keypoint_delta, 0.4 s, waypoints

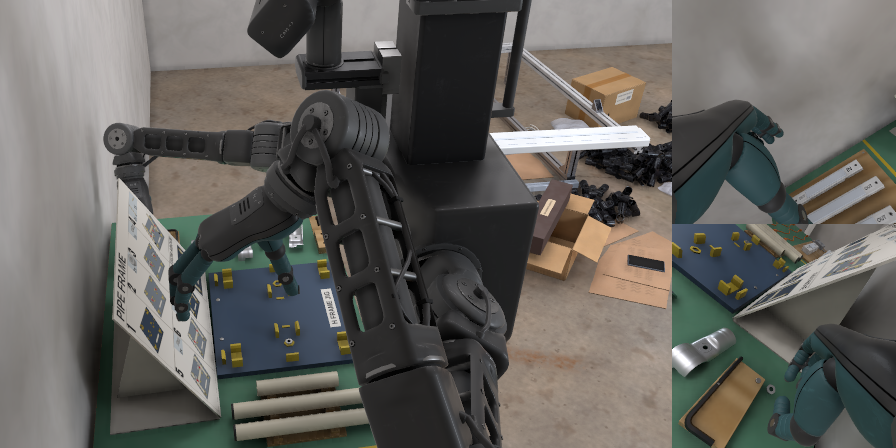R -400 1037 1403, 0 100 2, 28 2 -96, 10, tips 17 29 107, 18 65 108, 6 43 74, -10 40 66. L -94 551 650, -1 100 0, 98 0 18, 96, tips 15 12 123, 21 -106 124, 4 -106 125, -13 -107 122. Base. Camera 1848, 1 58 82, 100 -2 0

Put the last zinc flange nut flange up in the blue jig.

R504501501499501504502501496t500500500i500500500m500500500r500500500 L503501500500499501500500501 B500500500
